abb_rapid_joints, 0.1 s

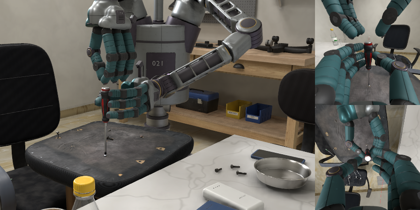R joints 13 53 20 73 -41 62 -18, 827 -237 253, 1 1 -100, 78 63 1, 38, tips 0 -34 232, 37 31 234, 0 32 234, -37 32 235. L joints 31 102 42 93 126 46 -142, 830 -236 154, 78 -63 0, -63 -78 0, 24, tips 0 31 232, 37 -24 229, 0 -22 231, -37 -17 236. Torso joints 175. Camera 2074 -178 461, -97 8 -25, 8 100 1
T_ROB_R: MoveAbsJ [13.0,52.8,20.0,72.9,-41.0,62.2,-18.0], vmax, fine, tool0;
T_ROB_R: g_MoveTo 38.3;
T_ROB_R: Set_thumb [0.0,-34.2,231.9];
T_ROB_R: Set_index [36.8,31.4,234.3];
T_ROB_R: Set_middle [0.0,32.4,234.3];
T_ROB_R: Set_ring [-36.8,32.0,234.9];
T_ROB_L: MoveAbsJ [31.5,101.8,42.3,92.6,125.8,46.0,-142.4], vmax, fine, tool0;
T_ROB_L: g_MoveTo 24.4;
T_ROB_L: Set_thumb [0.0,30.9,232.5];
T_ROB_L: Set_index [36.8,-24.5,229.1];
T_ROB_L: Set_middle [0.0,-21.8,231.5];
T_ROB_L: Set_ring [-36.8,-17.2,235.9];
Set_torso [174.8];

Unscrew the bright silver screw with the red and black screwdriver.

T_ROB_R: MoveAbsJ [10.4,52.9,15.8,71.7,-37.6,61.4,4.7], vmax, fine, tool0;
T_ROB_R: Set_thumb [0.0,-34.7,232.0];
T_ROB_R: Set_index [36.9,31.0,234.4];
T_ROB_R: Set_middle [0.0,32.5,234.3];
T_ROB_R: Set_ring [-36.9,31.9,235.0];
T_ROB_L: MoveAbsJ [31.4,101.9,42.1,92.5,126.1,45.8,-142.5], vmax, fine, tool0;
T_ROB_L: g_MoveTo 9.8;
T_ROB_L: Set_thumb [0.0,-0.2,220.1];
T_ROB_L: Set_index [36.9,-14.2,225.5];
T_ROB_L: Set_middle [0.0,9.4,217.3];
T_ROB_L: Set_ring [-36.9,-5.6,231.4];
